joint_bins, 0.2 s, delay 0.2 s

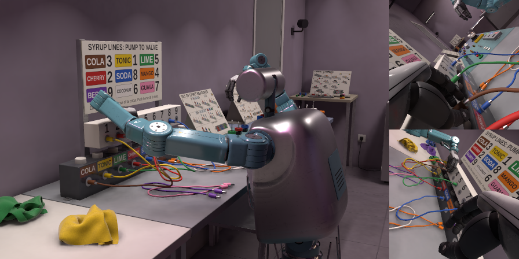R joints 108 75 -34 94 122 -103 -15, 424 -370 287, 8 17 -98, 58 79 19, 24, tips 15 27 124, 24 67 125, 7 66 125. L joints 113 30 -71 50 135 -82 -65, 651 138 197, 8 -42 -90, -1 91 -42, 17, tips 19 -30 124, 24 -62 126, 6 -62 126. Torso joints 150. Base. Camera -347 1566 520, 45 -88 -18, -89 -45 0

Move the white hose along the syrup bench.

128 128 128 128 128 128 128 65 128 128 128 128 128 128 128 128 128 128 128 128 128 128 128 128 50 127 128 128 128 128 128 128 128 128 128 128 128 128
